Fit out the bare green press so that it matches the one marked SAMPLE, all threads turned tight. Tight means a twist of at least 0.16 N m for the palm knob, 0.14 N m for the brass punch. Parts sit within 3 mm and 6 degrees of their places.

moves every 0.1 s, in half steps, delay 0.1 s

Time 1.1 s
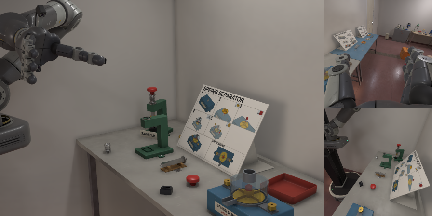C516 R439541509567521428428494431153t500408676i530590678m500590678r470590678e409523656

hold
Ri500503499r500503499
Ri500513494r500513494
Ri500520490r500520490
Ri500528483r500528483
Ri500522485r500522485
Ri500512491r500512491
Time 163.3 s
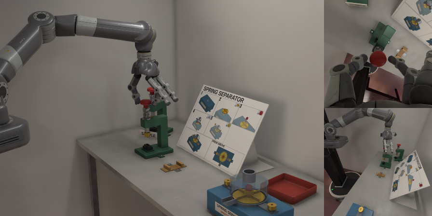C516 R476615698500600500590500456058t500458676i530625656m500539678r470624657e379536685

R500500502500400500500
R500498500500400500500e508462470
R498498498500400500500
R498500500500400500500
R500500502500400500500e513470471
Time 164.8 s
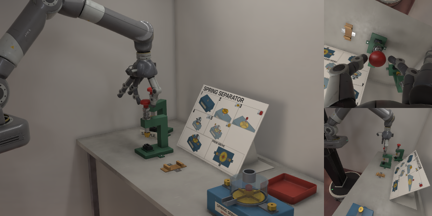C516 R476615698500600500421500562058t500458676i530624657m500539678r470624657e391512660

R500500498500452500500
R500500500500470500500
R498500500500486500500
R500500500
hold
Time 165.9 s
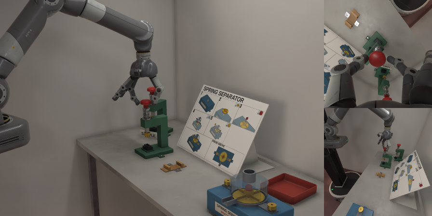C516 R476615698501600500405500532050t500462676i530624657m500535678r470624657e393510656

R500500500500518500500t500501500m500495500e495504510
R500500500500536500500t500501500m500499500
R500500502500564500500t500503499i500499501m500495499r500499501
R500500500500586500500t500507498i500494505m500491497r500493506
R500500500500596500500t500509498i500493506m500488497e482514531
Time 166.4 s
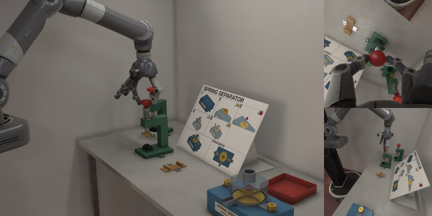C516 R476615698501600500419500559045t500464676i530624657m500532678r470624657e392511659

R500500500500600500500i500492506r500492506
R500500502500602500500i500492506r500492506
R500500500500602500500i500492506r500492506e482522531
R500500500500600500500i500492505r500492505
R500500500500600500500i500492505r500492505
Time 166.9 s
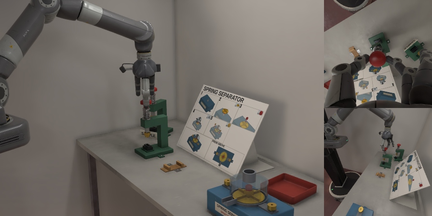C516 R476615698500600500503500600043t500465676i530613666m500531678r470613666e387516667

R500500500500602500500t500508498i500492505r500492505e482526535
R500500500500600500500i500492505r500492505
R500500500500600498500i500492505m500488497r500492505
R500500500500602500500e484536533
R500500500500600500500
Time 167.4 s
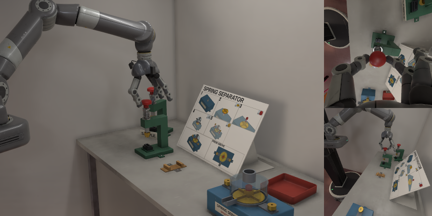C516 R477615698500600500585500553042t500465676i530601674m500531678r470601674e383523676

R500500500500600500500
R500500498500602500500e490542531
R500500500500600500500
R498500500500600500500
R498500500500602500500e493546526
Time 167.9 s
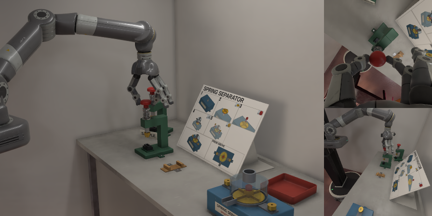C516 R477615698500600500591500458042t500466676i530598676m500531678r470598676e379535685

R500500500500602500500
R500500500500600500500
R498500500500600500500e497552520
R498500500500600500500
R498500500502602500500
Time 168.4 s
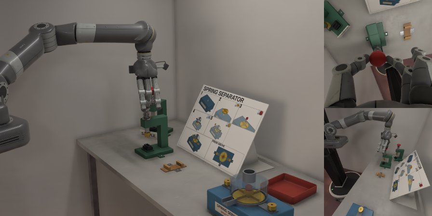C516 R476615698500600500515500401042t500466676i530598676m500531678r470598676e378548691

R498500500502602500500e503556516
R498500500500600500500
R500500500500600500500
R500500500502602500500
R500500500502600500500e512552503
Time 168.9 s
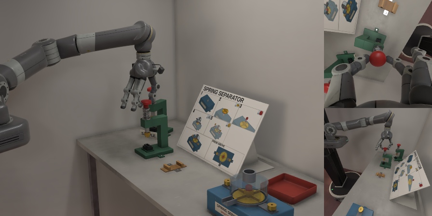C516 R476615698500600500425500433042t500466676i530598676m500531678r470598676e378563695

R500500500500600502500
R500500502500600502500
R500500500500600500500
R498500500500596500500
R500500502500582500500e520546493
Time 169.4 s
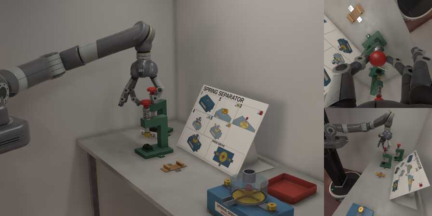C516 R476615698500600500403500526042t500466676i530598676m500531678r470598676e382577696

R500500502500568500500
R500502500502548500500
R500500498502530502500
R500500500500514502500
hold
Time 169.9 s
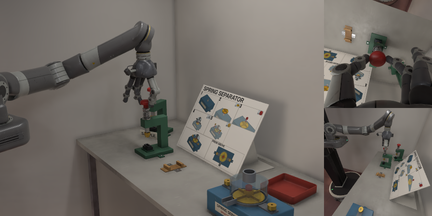C516 R476615698500600500434500575042t500465676i530598676m500531678r470598676e385586694

hold
Rt500506499i500501499m500491498r500501499
R500500500500496500500t500502500i500500499m500497500r500500499
R498500500500482500500t500499500i500500501m500501500r500500501
R498500500500462500500t500498500i500500501m500502500r500500501
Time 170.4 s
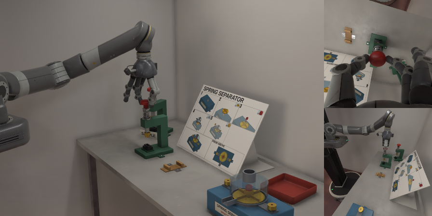C516 R476615698500600500434500575043t500465676i530598675m500531678r470598675e385585694

R500500500500436500500t500497500i500499501m500503500
R500500500500414500500t500496500m500504500r500498500
R500500498500404500500t500494500i500513492m500507500r500516490
R500498498500400500500i500527482r500526483
R500498498500400500500t500498500i500524484
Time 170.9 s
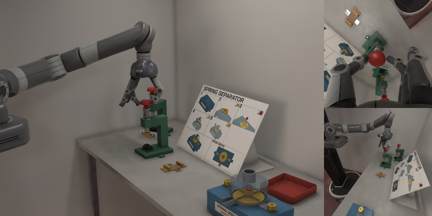C516 R476616698500600500402500518052t500460676i530595678m500536678r470596677e382576695

R500498498500400498500r500511492e486452499
R500500498500400498500r500505496
R500498500500400500500i500505496r500505496e492452494
R500496500500398500500i500505496r500505496
R502500498500400498500i500505496r500505495
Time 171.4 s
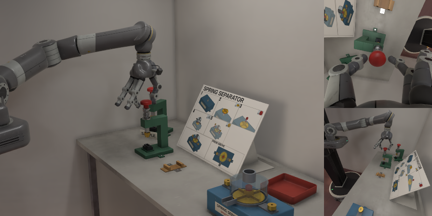C516 R476615698499600501431500428058t500458676i530616665m500540678r470619662e379561695

R500500500500400498500i500505496
R500498500500400500500i500505495e497454486
R502498500498400500500i500505496
R502500500500400500500i500505496r500501499
R500500500500400500500
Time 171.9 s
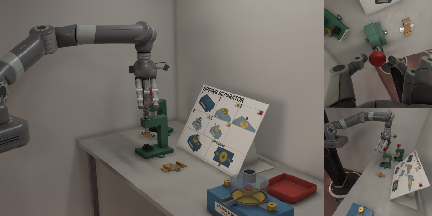C516 R476616698499600500522500403058t500458676i530621660m500540678r470624657e378547691

R500498500500400498500i500501499e501456480
R500498502500400500500i500501499
R500500500500400500500
R502498498500398500500e507460474
R500498500500400500500
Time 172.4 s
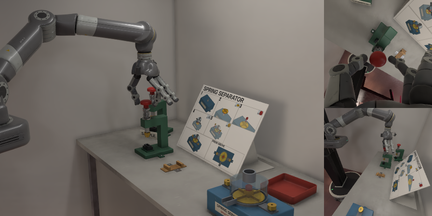C516 R477616698499600500594500465058t500458676i530623658m500540678r470625657e380533684

R498500502500400500500
R500500500500400500500e510464469
R500498498500400500500
R498500500500400500500
R500500500500400500500e513474471
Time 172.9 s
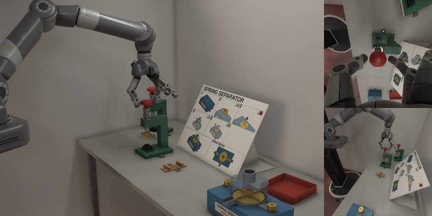C516 R476616698500600500581500559058t500458676i530623658m500540678r470625657e383523675

R500498500500400500500
R498498502500398500500
R500500500500400500500e515478471
R500500498500400500500
R500500500500400500500
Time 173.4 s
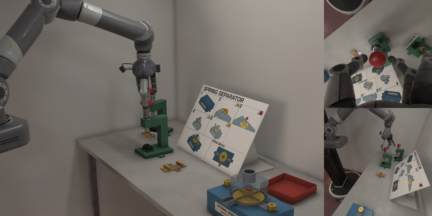C516 R476615698500600500495500600058t500458676i530623658m500540678r470625657e388516667

R500500500500402500500e515486473
R498500498500404500500
R498500500500416500500
R500498500500434500500
R500500498500454500500
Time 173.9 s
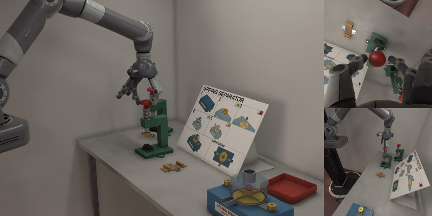C516 R476615698501600500417501555058t500458676i530623658m500540678r470625657e392511659

R500500500500470500500
R500500500500486500500
R500500500
hold
hold
Rt500504500m500495500
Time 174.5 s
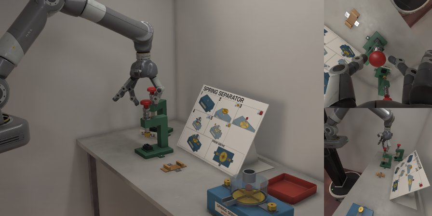C516 R476615698501600500405501533058t500458676i530623658m500540678r470625657e394510656

Rt500505500
Rt500505500m500494500
R500500500500502500500t500505500m500494500
R500500500500518500500t500505500m500494500e494504508
R500500500500538500500t500505500m500494500
R500500502500564500500t500501500i500501499m500497499
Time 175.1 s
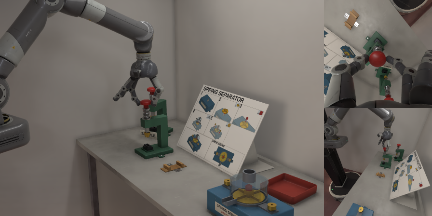C516 R476615698501600500408501538045t500464676i530623658m500532679r470625657e393511657

R500500500500586500500t500504499i500499500m500493498r500497503e485512525
R500500500500596500500t500507498i500496503m500489496r500494505
R500500502500600500500t500508498i500493506m500487496r500493506
R500500500500600500500t500509498i500493505r500492506e482518533
R500500500500600500500i500495504r500492506
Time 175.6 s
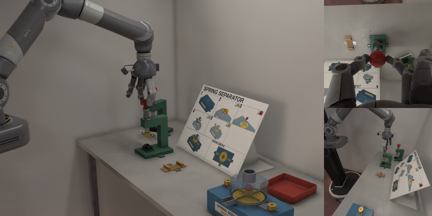C516 R476616698500600500464500593043t500465676i530616665m500531678r470620661e390514663

R500500500500600500500i500495503r500492506
R500498500500602500500i500494504r500492505e482524533
R500500500500602500500r500492505
R500500500500600498500t500508498i500494503m500487497r500492505
R500498500500600498500r500492505e482530531
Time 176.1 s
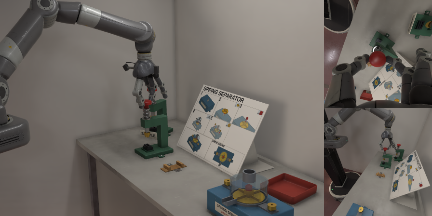C516 R476616698500600499559501581042t500465676i530607670m500531678r470608669e385521673

R500500500500600500500i500496502r500492504
R500500500500600500500i500494503r500493504e488536533
R500500498500600500500i500494503r500494503
R500500498500602500500
R498500500500602500500i500496501e487544529
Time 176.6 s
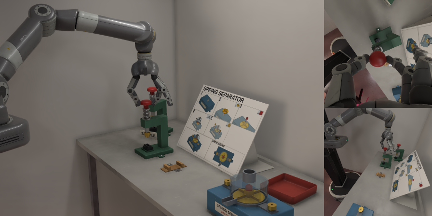C516 R477616698500600499600500496042t500465676i530599675m500531678r470597675e381530681

R498500500500600500500
R498500500500600500500
R500500500500602500500e493548524
R500500500500602500500
R498500500500600500500e495552522
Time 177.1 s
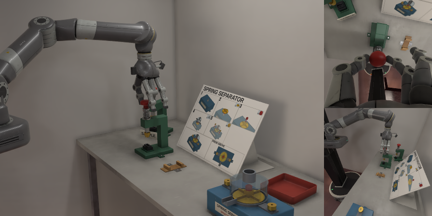C516 R476616698499600500551500414042t500466676i530595676m500531678r470595676e378542689

R498500500500600500500
R498500500500600500500
R498500500500600500500e501554514
R498500500500602500500
R500500500500602500500
